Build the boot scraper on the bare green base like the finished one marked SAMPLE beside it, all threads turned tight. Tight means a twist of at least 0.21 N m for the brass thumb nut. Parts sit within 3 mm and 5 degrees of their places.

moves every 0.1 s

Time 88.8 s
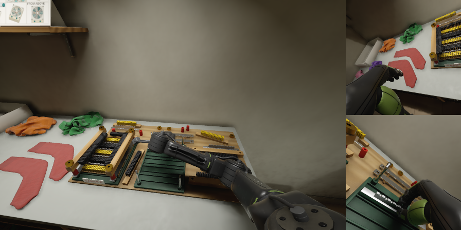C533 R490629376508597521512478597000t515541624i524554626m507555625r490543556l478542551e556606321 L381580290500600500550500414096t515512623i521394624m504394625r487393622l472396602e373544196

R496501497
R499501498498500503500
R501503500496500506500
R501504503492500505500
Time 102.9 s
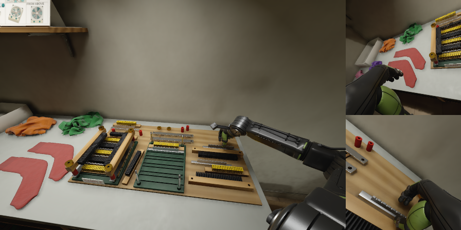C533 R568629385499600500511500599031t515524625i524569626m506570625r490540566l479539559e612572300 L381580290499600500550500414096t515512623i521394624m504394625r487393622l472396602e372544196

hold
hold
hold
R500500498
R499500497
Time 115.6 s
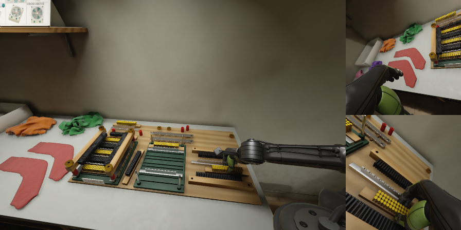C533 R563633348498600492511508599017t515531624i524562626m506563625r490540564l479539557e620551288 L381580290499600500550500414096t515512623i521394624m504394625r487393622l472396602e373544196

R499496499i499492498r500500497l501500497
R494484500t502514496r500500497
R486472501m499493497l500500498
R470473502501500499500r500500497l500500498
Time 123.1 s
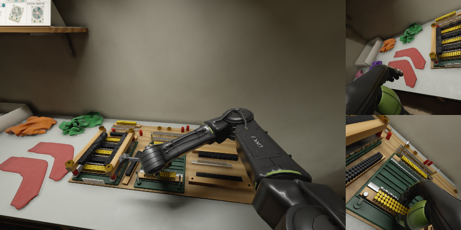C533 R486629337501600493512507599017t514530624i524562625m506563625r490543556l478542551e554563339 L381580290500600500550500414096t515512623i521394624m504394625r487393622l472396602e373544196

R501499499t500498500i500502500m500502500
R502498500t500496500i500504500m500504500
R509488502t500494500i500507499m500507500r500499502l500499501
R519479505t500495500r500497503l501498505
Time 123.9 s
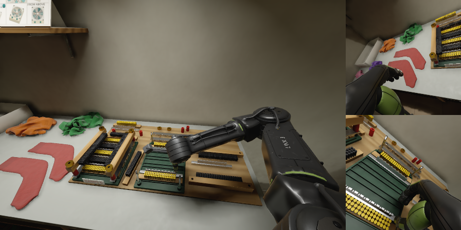C533 R507624344500600495512505599030t514524624i524569626m506570626r490541562l479539558e575559334 L381581290500600500550500414096t515512623i521394624m504394625r487393622l472396602e373544196

R549505515e552501474
R548504515501500500500r500500502l500500501e549499470
R549506515501500500500r500500501e547500466
R549505515502500500500r500500501e542498464
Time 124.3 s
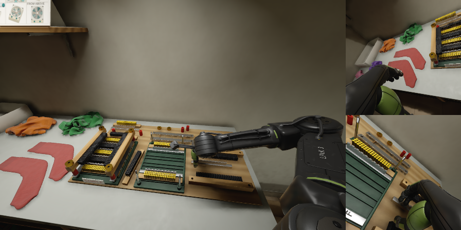C533 R528626351500600497512503599030t514524624i524569626m506570626r490540565l479539559e597559320 L381580290499600500550500414096t515512623i521394624m504394625r487393622l472396602e373544196

R548507515
R546508515501500500500
R540509512501500500500
R531508509
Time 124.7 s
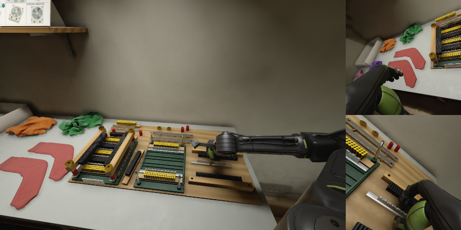C533 R546630358500600498512502599030t514524624i524569626m506570626r490540566l479539559e611558306 L381580290499600500550500414096t515512623i521394624m504394625r487393622l472396602e373544196

R517505505501500500500
hold
R500499499
hold
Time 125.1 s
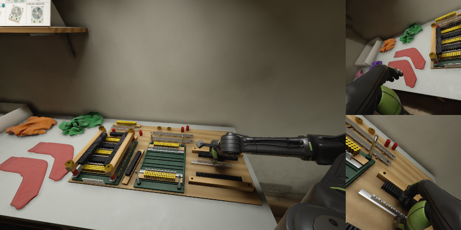C533 R549631359499600499512501599030t514524624i524569626m506570626r490540566l479539559e613558303 L381580290499600500550500414096t515512623i521394624m504394625r487393622l472396602e373544196

hold
hold
hold
R499498498
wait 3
R499502499t501505500i500494500m500494500
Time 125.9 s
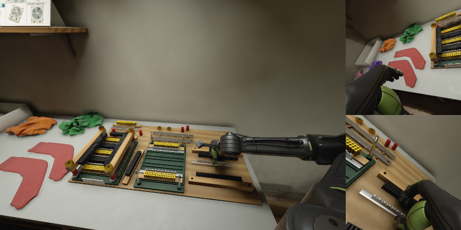C533 R549631358500600499512501599030t514524624i524569626m506570626r490540566l479539559e613558303 L381580290499600500550500414096t515512623i521394624m504394625r487393622l472396602e373544196

R499506499500500501500
R499510499t500505500i500494500m500494500
R500511499t500505500i500496500m500496500
R500507499t500507498i500496499m500496498r500500499
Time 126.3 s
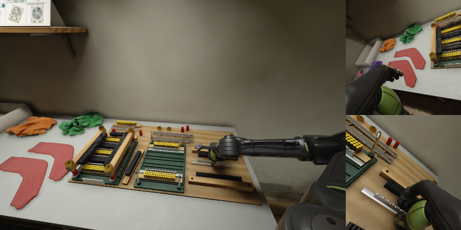C533 R548635358499600499512501599018t515530624i524563626m506563626r490540566l479539559e612559304 L381580290499600500550500414096t515512623i521394624m504394625r487393622l472396602e373544196

Rt500502500i500499500m500499500r499500500
Rr500500501
Rr500500501
Rt500504500i500495500m500495500
Rt500505500i500494500
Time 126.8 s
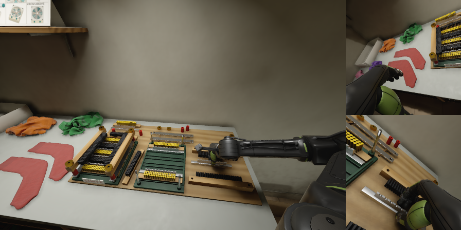C533 R548636358499600499512501599014t515532624i524561626m506562626r490540566l479539559e612559304 L381580290499600500550500414096t515512623i521394624m504394625r487393622l472396602e373544196

Rt500505500i500494500m500494500
Rt500504500i500494500m500495500
Rt500504500i500494500m500495500
Rt500501499i500497499m500499499
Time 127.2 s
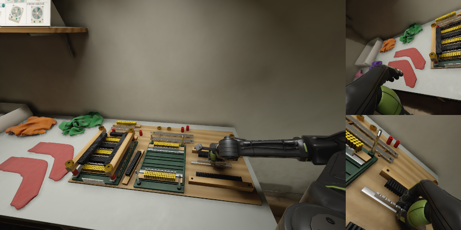C533 R548635358499600499512501599002t515537625i524554626m507554626r490540566l479539559e612559304 L381580290499600500550500414096t515512623i521394624m504394625r487393622l472396602e373544196

Rt501507498i499496498m500497498r500500499
Rt502514495i498494497m499495497r500500497l501500497
R500497499t502519492i498494496m499493496
R497485498t502519493m499494497r500500497
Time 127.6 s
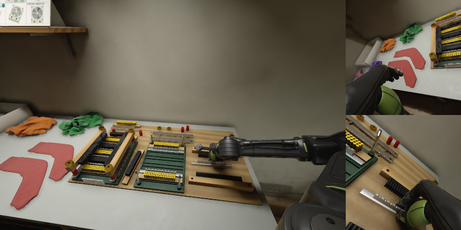C533 R548635358499600499512501599000t515538624i524552626m506553625r490540564l479539557e612559304 L381580290499600500550500414096t515512623i521394624m504394625r487393622l472396602e373544196

R492472498501500500500t502519493i498492496m500492496r500500497l501501497
R477470496502500499500t502517494r500500497
R462476495503500499500m499491496r500500497
R453485495504500499500r500500497l500500498
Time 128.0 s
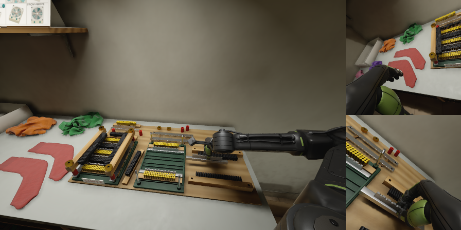C533 R539624357500600501512499599000t515539624i524553626m507553625r490540561l479540554e607558310 L381580290499600500550500414096t515512623i521394624m504394625r487393622l472396602e372544196

R450492495504500498500e460499543
R450496494504500498500r500501497l500500498e453498542
R450496494504500499500
R450497493504500499500
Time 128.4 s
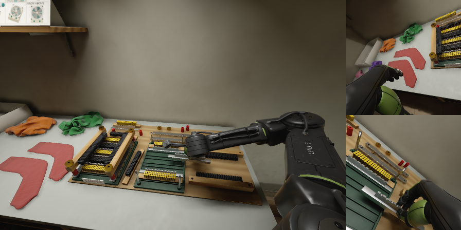C533 R517622355502600507512492599000t515539624i524553626m506553625r490541557l479540552e588558327 L381580290499600500550500414096t515512623i521394624m504394625r487393622l472396602e373544196

R451498493504500498500r499501499l500501499
R450501493504499498500e441505523
R453502494504499499500e445505516
R460503495503500500500r500502499l500501500e453506510
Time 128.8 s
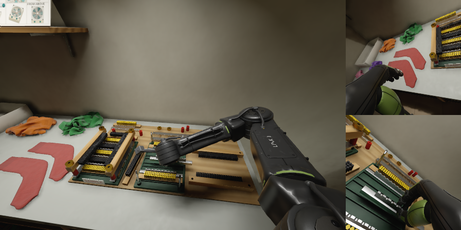C533 R496623353505599514511486598000t515539624i524553626m506553625r490542557l478541551e564561337 L381581290499600500550500414096t515512623i521394624m504394625r487393622l472396602e373544196

R469503495502500500500e463504506
R484501497e478503502
hold
hold
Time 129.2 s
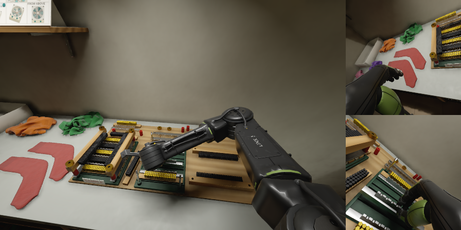C533 R487624352506599515511484598000t515539624i524553626m506553625r490543556l478542551e554562339 L381581290500600500550500414096t515512623i521394624m504394625r487393622l472396602e373544196

hold
hold
R501499499501500500500
R501500500502500498500
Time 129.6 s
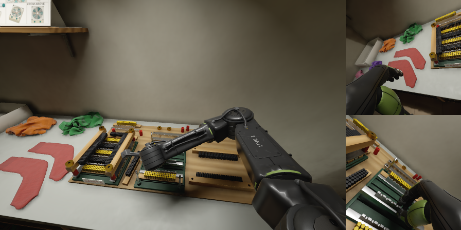C533 R487624352506599516511484598000t515539624i524553626m506553625r490543556l478542551e554563339 L381581290500600500550500414096t515512623i521394624m504394625r487393622l472396602e373544196

R503503501504500495500
R504507501505500495500
R503510500505500496500
R502510500
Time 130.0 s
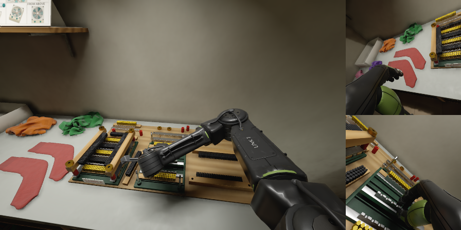C533 R488627353512597522510477597000t515539624i524553626m506553625r490543556l478542551e550564339 L381581290500600500550500414096t515512623i521394624m504394625r487393622l472396602e373544196

R501508500501500499500
R500504499
R497501497
R497501497499500502500
